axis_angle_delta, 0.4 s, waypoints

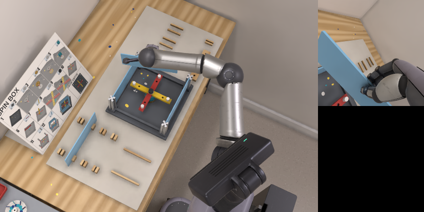R 504 -451 257, -3 -1 -100, 26 -97 0, 0, tips 13 35 104, 17 46 102, 3 47 105, -8 34 56. Base. Camera 194 304 1608, 13 -40 -91, -90 -43 6

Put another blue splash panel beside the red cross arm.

position: -3.7 -7.3 -2.5; rotation: -0.03 0.05 -1.00 15.2; thumb: 0.1 1.7 -0.7; index: 0.0 -0.9 -0.4; middle: 0.0 -0.6 -0.3; ring: 0.1 0.0 0.0
base: 0.0 0.0 0.0
